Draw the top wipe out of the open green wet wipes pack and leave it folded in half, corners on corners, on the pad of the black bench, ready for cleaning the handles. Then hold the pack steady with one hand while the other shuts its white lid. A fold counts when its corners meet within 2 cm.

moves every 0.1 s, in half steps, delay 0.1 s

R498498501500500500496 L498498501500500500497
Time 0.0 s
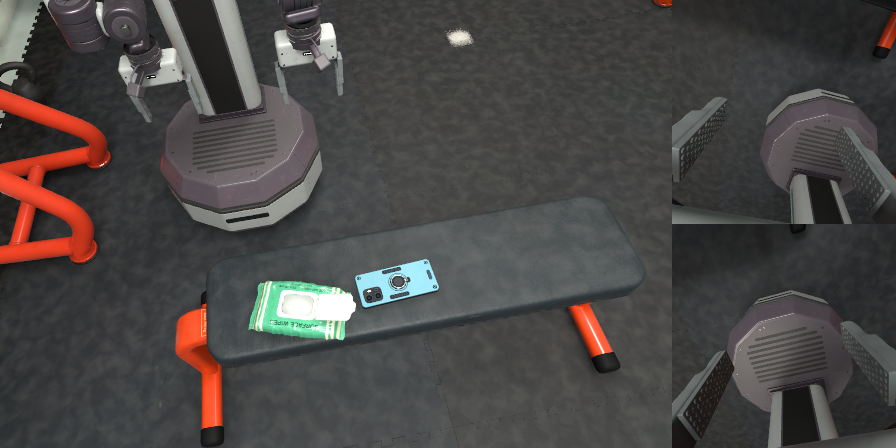C558 R397671433500600500401500483104e346600473 L476661432500600500401500483104e449600503

R499494496497496500500 L498494491
R499486483494492499488 L497488474497502500489
R497474464490484500500e505500496 L495478448496506501500
R498460446484476502483e509500495 L491468423494508499488
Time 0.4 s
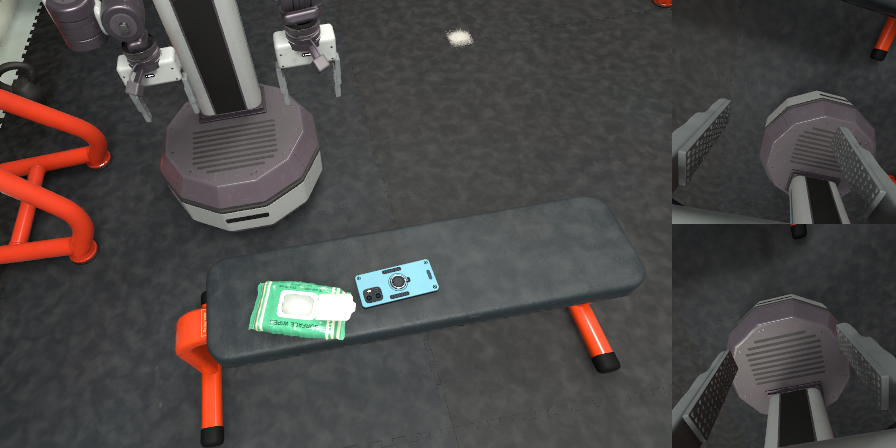C558 R397669430500600497402499479092e346600473 L476660429500600499401500484093e450600501

R498452436481470502500e506498488 L489460405494510499500
R499444427480468503482e502498480 L488456397494510499488
R498444426478468502500e497496474 L488456397493510501500
R499444427477468503483e493496468 L488456397492510499488
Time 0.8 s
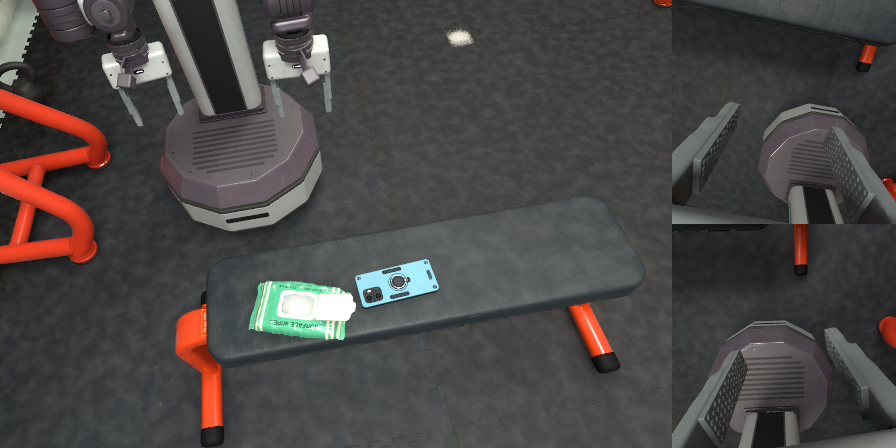C558 R397659417500599485409494460070e348600471 L474652409500600496400500491077e453599487

R497444428477468503500e489494463 L487456396492512499500
R500442429478468502483e488492461 L490454396492512499488
R499442427478466502500e485488458 L489454395491510502500
R499444427478466502483e481488454 L488456397491510502488
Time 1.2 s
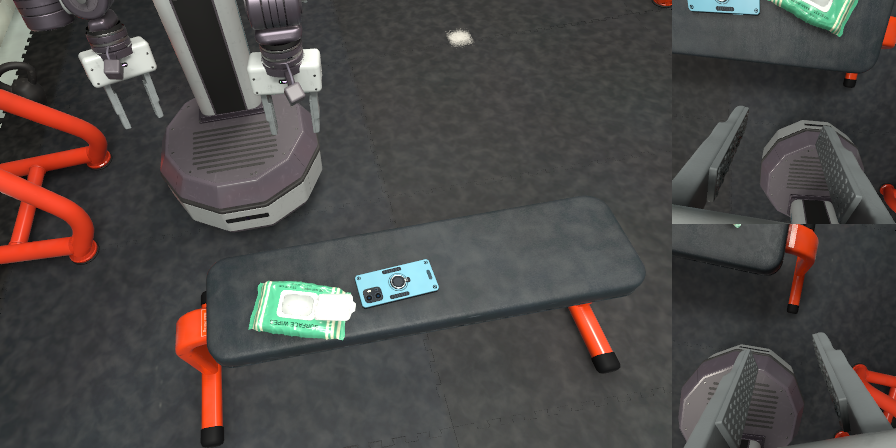C558 R397648402504595470420485441048e346598465 L471644388500600490400500499060e455594469

R501442426477468503500e478484449 L487454396492510499500
R501442430480468503482e475484446 L487456399492510499488
R501440430478466502500e467476442 L487454396492510499500
R501440430478466502483 L488454397493512501488
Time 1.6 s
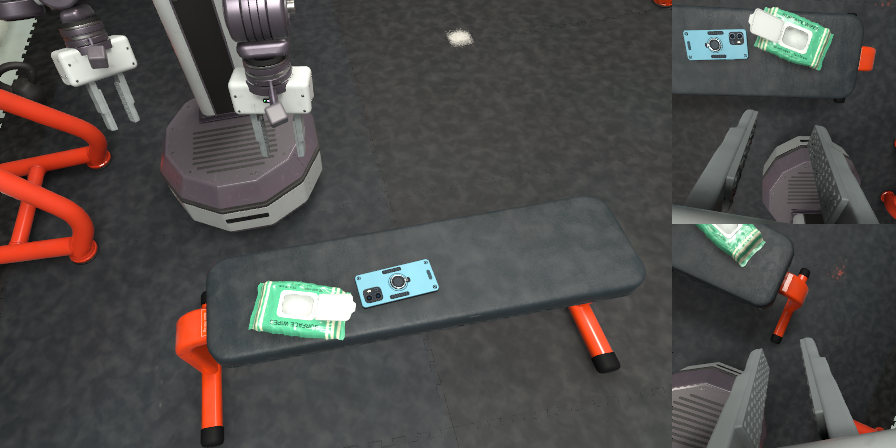C558 R397636387511590458436474427026e342596456 L469635367499599485400500506044e457585452

R500440429478468502500 L490454399493510501500
R503442432478468502488 L489458405493510501494
R503442432478468502500 L491464423493508501500
R502444438480470500491 L495474451494506499500
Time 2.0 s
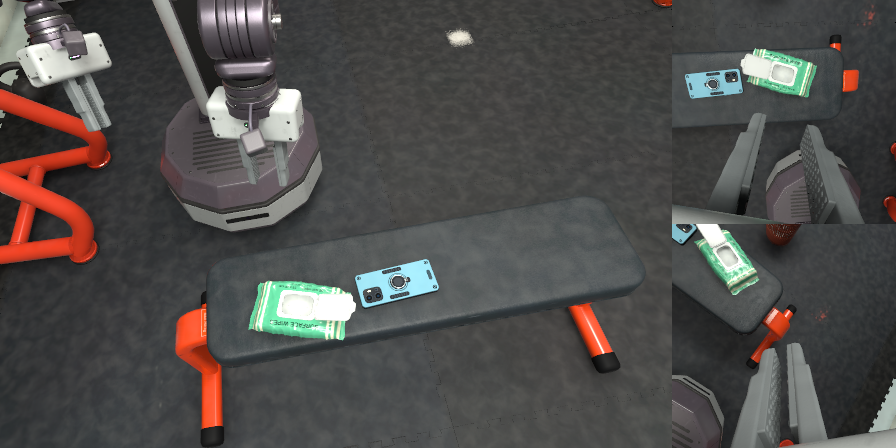C558 R397625372520583448455461420005e333589443 L467627346497598482401500513033e459569434

R502452450483476501500 L497486477
R502468470488482501500 L499492493
R502482486
L501498504498500501500
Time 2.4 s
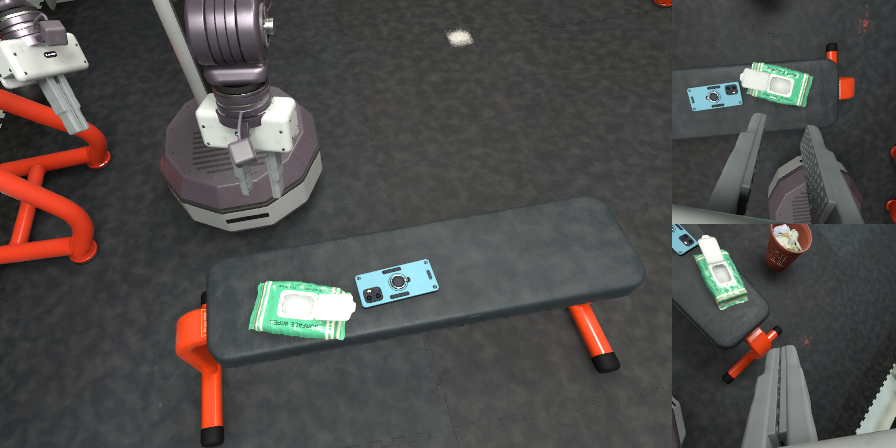C558 R398617363528578444468452418000e326582434 L466625340497598480401500515033e459561428

R500496500499500498500
hold
hold
hold
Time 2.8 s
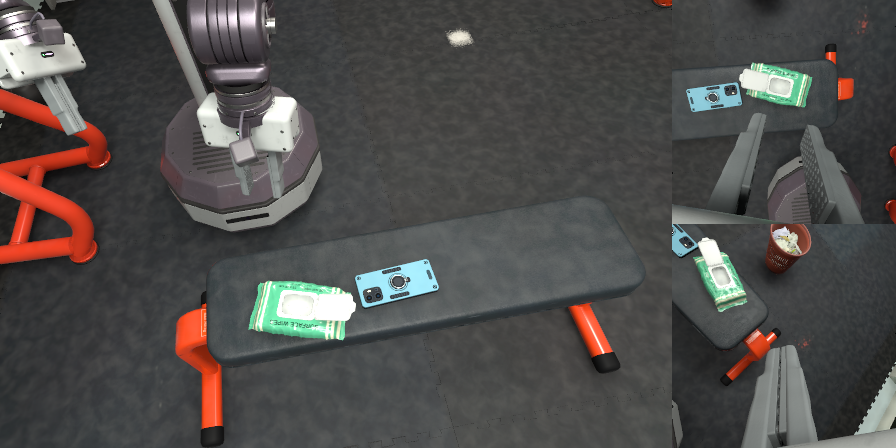C558 R398617362528578444468452418000e325582434 L466625341497598479401500515033e459561428

hold
R502498503 L501496504
R501496504 L501496507
R501496504
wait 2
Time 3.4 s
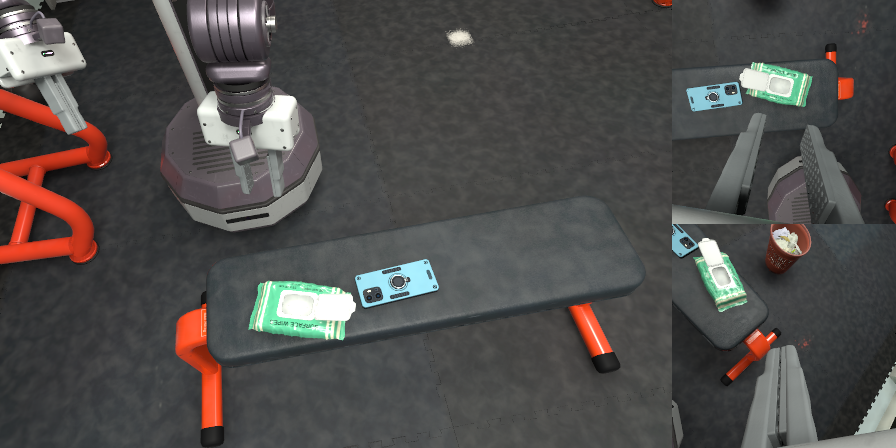C558 R398616362528578444468452418000e325582434 L466625341497598479401500515033e459562429

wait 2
L500496503
Re505502491 Le501498494
hold
Re511510489 Le500508497
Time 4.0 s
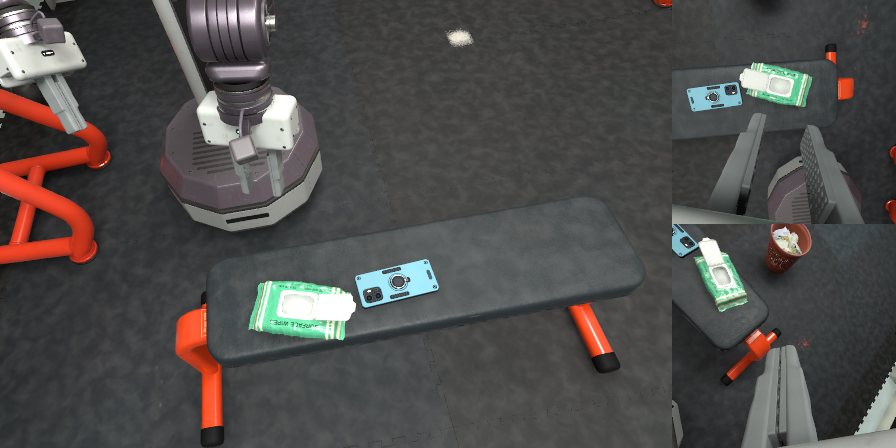C558 R398616362528578444468452418000e325582434 L466624341497598479401500515033e459562429

R501496502
Re516514488 Le499512496
Re519514485 Le501514494
Re521518481 Le501518494
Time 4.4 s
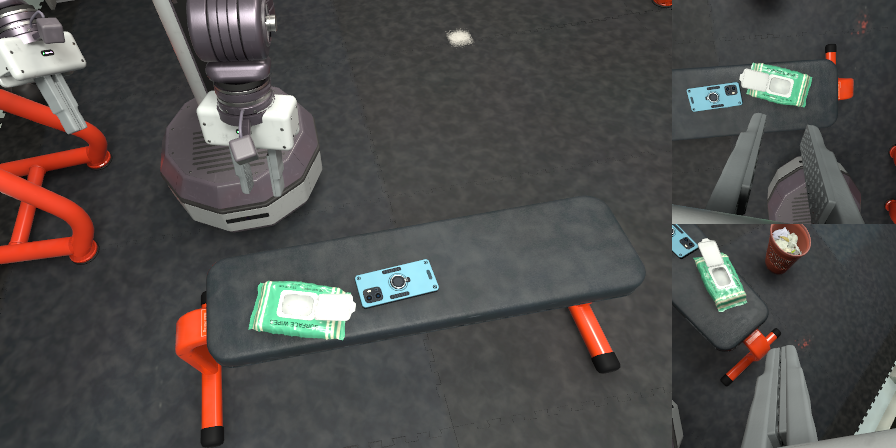C558 R398616362528577444468452418000e327584432 L466624341497598479401500515033e459565429

Re520512480 Le501516494
Re516508475 Le501516494
R501494502e502496463 Le501516494
Re477470444 Le499518493
